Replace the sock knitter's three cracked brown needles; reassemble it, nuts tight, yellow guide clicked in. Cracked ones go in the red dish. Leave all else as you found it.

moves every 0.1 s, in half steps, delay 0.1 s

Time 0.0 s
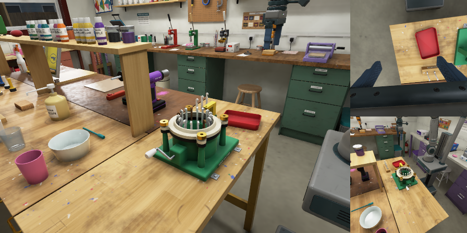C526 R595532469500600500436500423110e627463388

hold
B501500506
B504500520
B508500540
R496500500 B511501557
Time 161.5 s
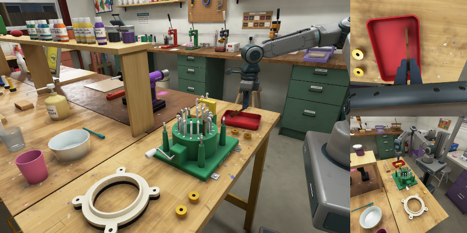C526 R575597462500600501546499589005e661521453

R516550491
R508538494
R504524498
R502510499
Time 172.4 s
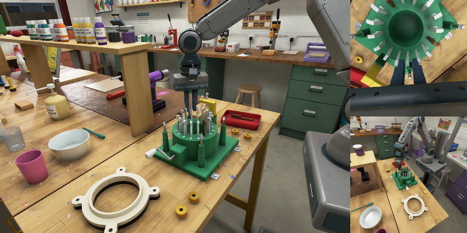C526 R510576420500600500401500487014e589479413

R500498500
R500482500
R499462498500498500500
R493448494503482501500
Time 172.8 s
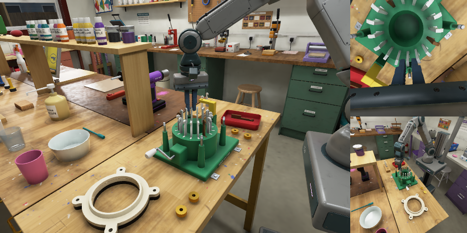C526 R510576420500600500401500487011e589479413

R484450488501458502500e505498502
R472474475500424500500e490514522
R463500470499398498500e473530534
R458514464500384500500e463538536
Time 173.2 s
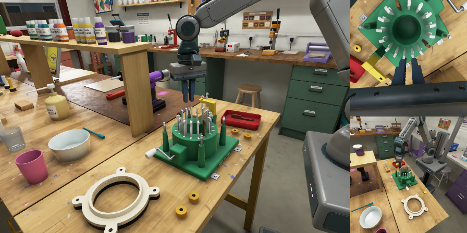C526 R508567418500600500405500468011e590478413

R458514464500386500500e464540533
R468510472500408500500
R479508481500438500500
R489504490500468500500
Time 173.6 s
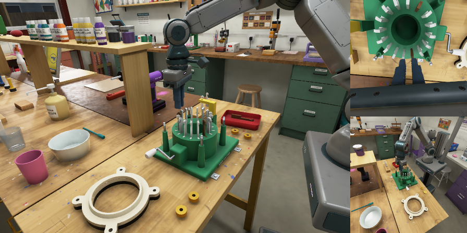C526 R499569411500600501460501408011e583486420

hold
hold
hold
R500512500
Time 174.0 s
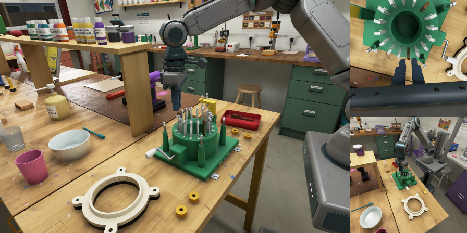C526 R498570409500600501474501404011e582487421

R500524500
R500534500
R501534502
R500522500
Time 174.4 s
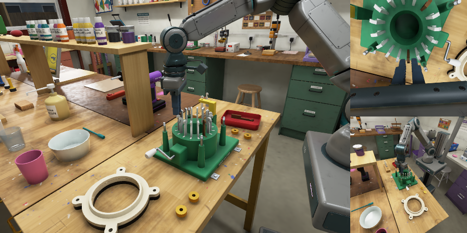C526 R498574409501600501473501404011e581488421

hold
hold
R500500500500500500489
R501500502
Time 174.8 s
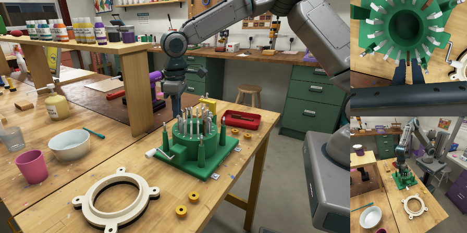C526 R498576409500600501473501404010e580489422

hold
hold
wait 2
R500480500
R500458500e512490497
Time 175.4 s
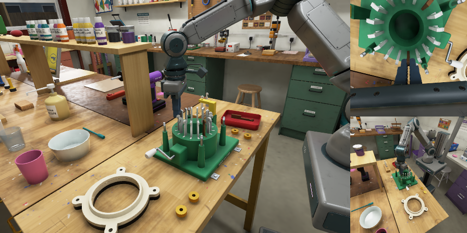C526 R498576409500600500473500404004e580489422

R500436500
R500424500
R500402500
R500382500e521474478
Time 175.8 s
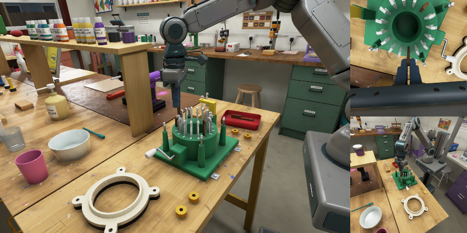C526 R498567409500600501473501404004e583486420

R503372501e518476477
R508374508e517480479
R526392524500504500500
R548422545500506500500
